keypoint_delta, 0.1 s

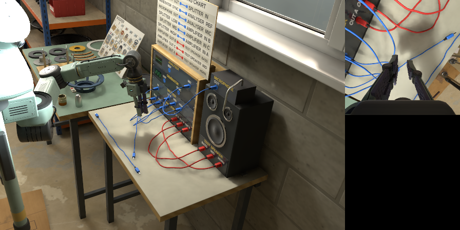R -88 838 1379, 19 98 -10, -50 1 -87, 21. Base. Camera 954, 4 52 85, 100 -7 0

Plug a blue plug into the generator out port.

R500509474500500487489499495 B500500500
